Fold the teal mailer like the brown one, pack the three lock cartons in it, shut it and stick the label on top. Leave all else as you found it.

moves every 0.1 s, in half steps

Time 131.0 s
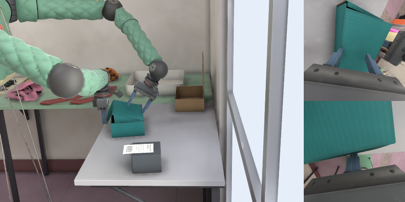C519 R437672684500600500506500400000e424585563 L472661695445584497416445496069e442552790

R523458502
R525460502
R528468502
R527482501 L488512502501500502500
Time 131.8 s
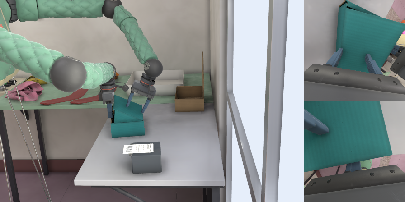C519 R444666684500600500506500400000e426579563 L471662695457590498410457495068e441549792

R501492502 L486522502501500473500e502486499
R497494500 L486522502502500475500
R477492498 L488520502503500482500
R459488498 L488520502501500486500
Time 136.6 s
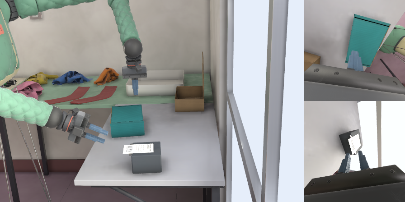C519 R450653595590544500544410500025e357560499 L474643695499600501400499493000e438525799

hold
hold
hold
hold
hold
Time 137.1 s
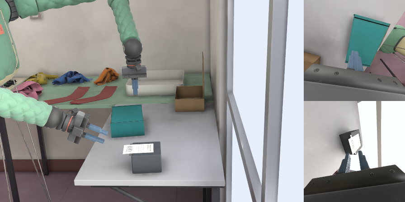C519 R449652595590544500544410500025e357559498 L474643695499600501400500494000e438525799

L498500504
hold
hold
L497496503
hold
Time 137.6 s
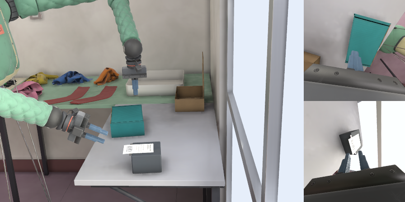C519 R450652595590544500544410500025e357559498 L474643695499600501400499494000e438525799

R506506500499500493500
R517522499500500482500
R528536500501500476500
R538544499501500473500
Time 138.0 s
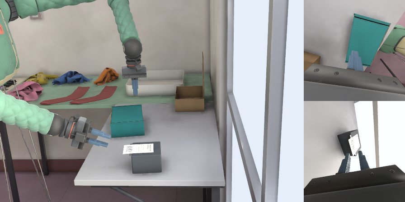C519 R453657595594534500534406500025e361565501 L474643695499600501400500493000e438525799

R544540500500500472500e557550536
R545526501500500472500
R547512503499500477500
R547504503
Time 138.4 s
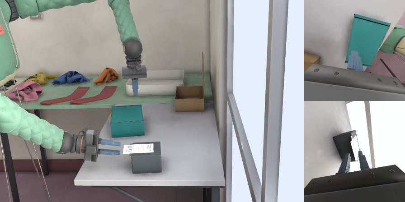C519 R464664594599515500515401500025e370573507 L474643695499600501400499494000e438525799

R535500502500500497500
hold
R501496502
R498496501500500500475
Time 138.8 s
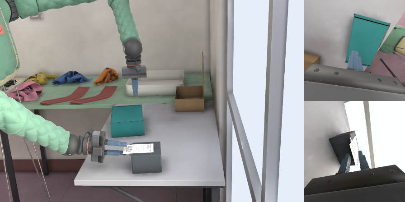C519 R468665594599514500514401500025e372574508 L474643695499600501400499494000e437525799

R498496501
hold
hold
R497496503
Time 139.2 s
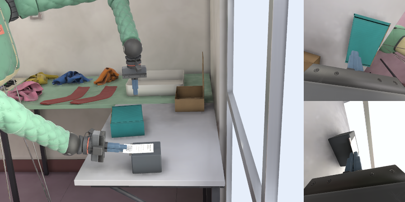C519 R469664594599513500513401500000e372574508 L474643695499600501400499493000e437525799

R494490502e510496505
R491480502
R486466502
R480456501
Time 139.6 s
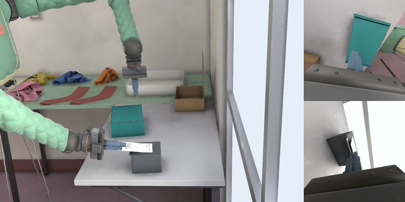C519 R467661594599514500514401500000e370572507 L474643695499600501400499494000e438525799

R479442502
R479438502e483474486
R480442501e488472489
R483454501e487482490
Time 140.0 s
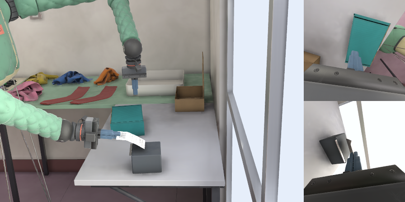C519 R463649594599514500514401500000e365566503 L474643695499600501400500493000e437525799

R490472503
hold
hold
hold
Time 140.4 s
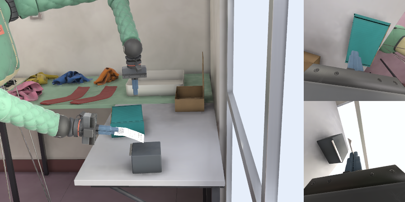C519 R462646594599514500514401500000e363565502 L474643695499600501400499493000e437525799

R479488518
R461482538498498501500
R462484566500498503500e535516520
R472490591500500503500e567528535
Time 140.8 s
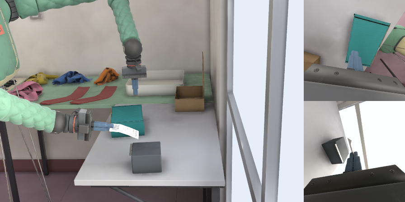C519 R456644602599515501515401500000e365566503 L474643695499600501400500493000e437525799

R480494603500498503500e580536548
R482496606500498503500e581540552
R483494604500498503500e580538558
R481496605e580544564
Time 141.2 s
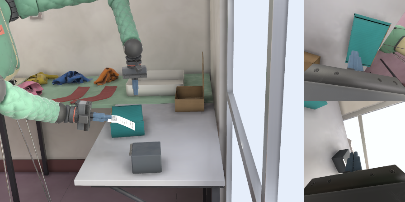C519 R453643624598518502518402500000e381574513 L474643695499600501400499493000e438525799

R480496603500498503500e576544569
R480496606e576546575
R484496605500498503500e571546578
R482498606500498503500e570546583
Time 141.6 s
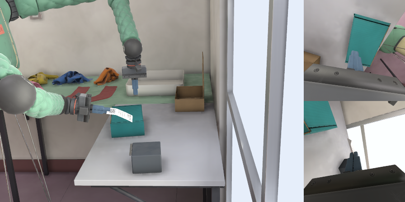C519 R449643646598520503520402501000e396584528 L474643695499600501400500494000e438524799

R483496604500498503500e564544585
R481496605500498503500e560544590
R483496604500498503500e555544593
R483496604500498503500e551540595
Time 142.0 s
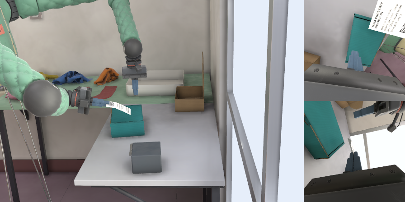C519 R446643668597522505522402501000e409594547 L474643695499600501400499494000e438525799

R485498604500498503500e546540598
R491502601e540538594
R511508588500498503500e531528581
R531514568e525514560
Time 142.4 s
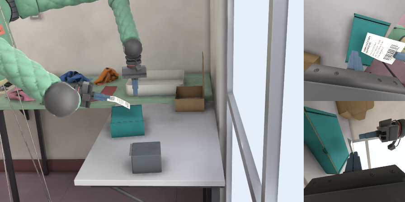C519 R445644689597524505524403501000e418602567 L474643696499600500400499494000e438525799

R541518539500498503500e514500532
R540516513501498504500e506494508
R526508499
hold
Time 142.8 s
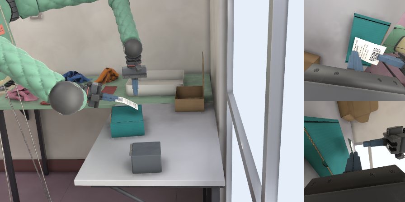C519 R453648694596526506526403501000e420602571 L474643696499600500400499494000e438525799

hold
hold
R494528500 L494526502
R492556499500498500500e488522505 L493554504
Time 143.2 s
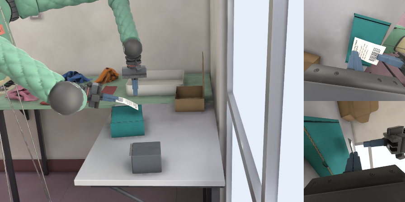C519 R453648694596526506526403501000e419603571 L474643696500600500400500493000e438526799

R489562499e487524506 L490574503
R486550499e490522506 L490576501
R487536498 L489566499
R489524499 L493552501500498497500
